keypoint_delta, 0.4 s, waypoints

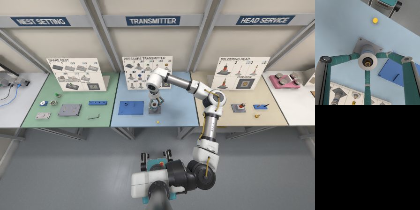R -27 816 409, -2 100 1, -100 -2 4, 50, tips 0 -31 199, 28 17 200, -27 16 199. Base. Camera 1779, 0 90 45, 100 0 0

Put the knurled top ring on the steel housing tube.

R497499503477499562524500429t500495500i504501500m497502500 B500500500
